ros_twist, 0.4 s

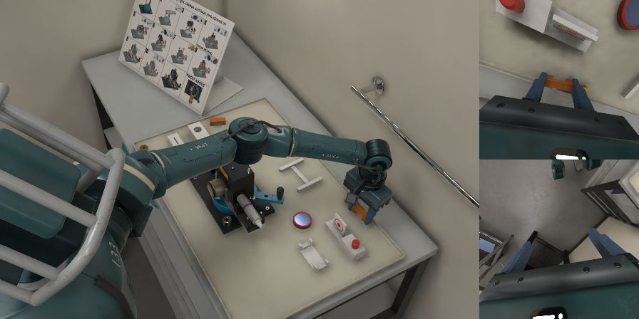R 371 -189 1168, 0 0 -100, 0 100 0, 110. L 541 524 876, -1 0 -100, -76 65 1, 47. Base. Camera 410 -349 1935, -14 68 -72, 98 21 0

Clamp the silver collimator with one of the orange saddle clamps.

right_twist: {linear: {x: 0.000, y: 0.000, z: 0.000}, angular: {x: 0.00, y: 0.00, z: 0.00}}
right_gripper: {position: 0.110}
left_twist: {linear: {x: -0.069, y: -0.020, z: 0.135}, angular: {x: 0.00, y: 0.00, z: 0.37}}
left_gripper: {position: 0.038}
cmd_vel: {linear: {x: 0.000, y: 0.000}, angular: {z: 0.000}}
